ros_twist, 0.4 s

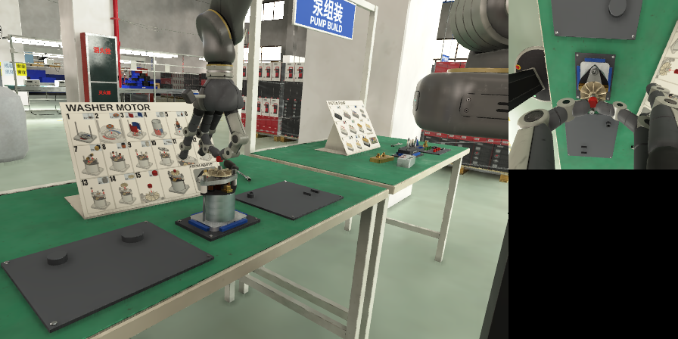R 559 -4 160, -3 0 -100, 95 -32 -3, 9, tips 0 -18 159, 30 99 175, 0 14 160, -30 101 174. Base. Camera 184 688 328, 37 -90 -24, -92 -39 5

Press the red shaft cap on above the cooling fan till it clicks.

twist: {linear: {x: 0.001, y: 0.001, z: -0.012}, angular: {x: 0.00, y: -0.01, z: 0.00}}
gripper: {position: 0.000}
thumb: {thumb_x: 0.000, thumb_y: 0.000, thumb_z: 0.000}
index: {index_x: 0.000, index_y: 0.000, index_z: 0.000}
middle: {middle_x: 0.000, middle_y: 0.000, middle_z: 0.000}
ring: {ring_x: 0.000, ring_y: 0.000, ring_z: 0.000}
cmd_vel: {linear: {x: 0.000, y: 0.000}, angular: {z: 0.000}}
